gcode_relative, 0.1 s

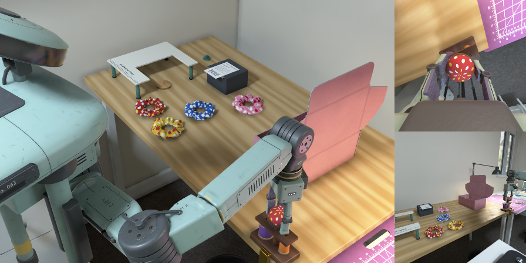R 481 -423 115, 0 0 -100, -65 -76 0, 53. Base. Camera -229 -747 943, 62 50 -60, 63 -78 -1

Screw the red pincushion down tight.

G91 G1 X0.0 Y0.0 Z0.0 A0.0 B0.0 C-10.7 S46.9
